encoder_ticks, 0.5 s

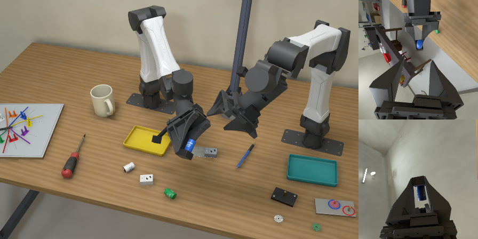R joints 47 -1 136 -40 106 -51, 430 -22 197, 86 51 -7, -36 49 -79, 27. L joints 20 4 74 63 64 50, 377 70 299, 38 -61 -69, -18 68 -71, 61. Camera 1179 331 1054, -68 -32 -67, -39 92 -4
2584,2031,3593,1590,3258,1463,27,2279,2089,2890,2761,2773,2616,61

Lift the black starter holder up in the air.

2587,2037,3582,1577,3268,1458,17,2304,2122,2902,2723,2773,2645,61
